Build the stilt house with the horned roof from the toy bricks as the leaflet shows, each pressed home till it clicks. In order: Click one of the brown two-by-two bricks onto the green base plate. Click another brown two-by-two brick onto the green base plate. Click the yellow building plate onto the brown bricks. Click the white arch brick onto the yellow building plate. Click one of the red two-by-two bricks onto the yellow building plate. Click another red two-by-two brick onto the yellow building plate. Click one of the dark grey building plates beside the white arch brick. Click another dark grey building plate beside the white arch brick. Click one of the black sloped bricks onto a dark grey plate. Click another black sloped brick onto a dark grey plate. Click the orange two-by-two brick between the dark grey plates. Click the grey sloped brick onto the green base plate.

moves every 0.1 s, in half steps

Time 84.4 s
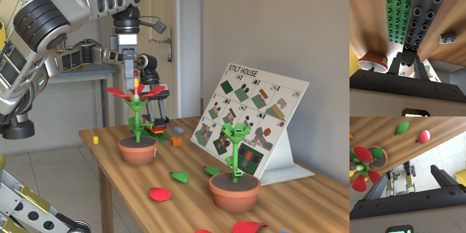C515 R471552527500600500512500401110e436510465 L485602621518588456592500539031e413548683

hold
L498502501503500501516
hold
hold
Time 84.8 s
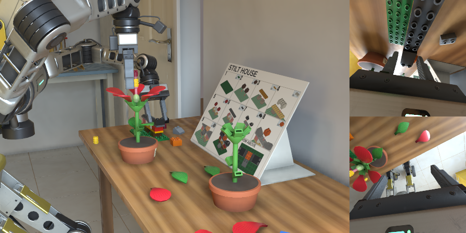C515 R471551528500600500512500401110e436510465 L484602621518588457592500539047e414548683

hold
hold
hold
L501486502500502500500
L501472508502506499500
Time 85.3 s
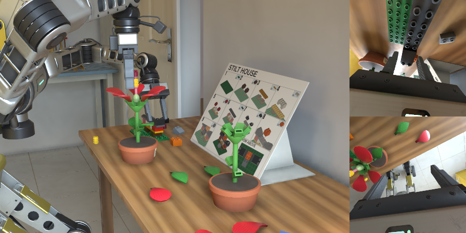C515 R471551528500600500512500401110e436510465 L484600622518588457593500538047e414547683

L500464526507522501500
L497466546512540504500
L497480568517560504500
L497500583520572502500e526492485
